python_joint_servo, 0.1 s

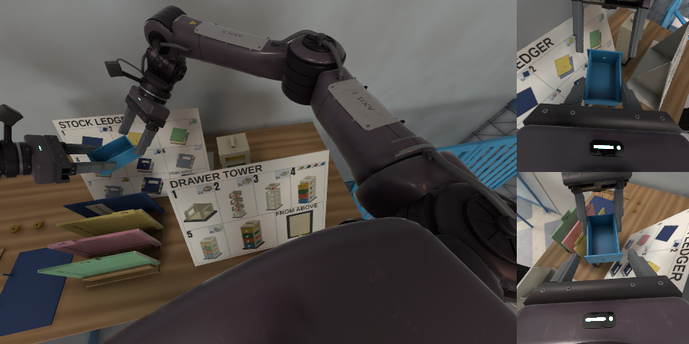R joints 94 13 -89 57 -63 44 -138, 575 91 287, -21 73 -65, 96 27 -1, 88. L joints 108 64 -111 100 -38 34 -112, 557 163 276, 21 -74 -64, -96 -27 0, 58. Torso joints 750. Base. Camera 120 -32 649, 49 -27 -83, -47 -88 0
right.servo_j([1.640, 0.224, -1.557, 0.996, -1.104, 0.769, -2.413])
right.gripper.move(0.088)
left.servo_j([1.884, 1.110, -1.931, 1.744, -0.669, 0.591, -1.953])
left.gripper.move(0.058)
torso.move(0.750)
base.move(0.000, 0.000, 0.000)

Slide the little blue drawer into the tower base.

right.servo_j([1.617, 0.215, -1.556, 0.999, -1.082, 0.747, -2.407])
left.servo_j([1.884, 1.110, -1.931, 1.745, -0.668, 0.591, -1.952])
left.gripper.move(0.048)
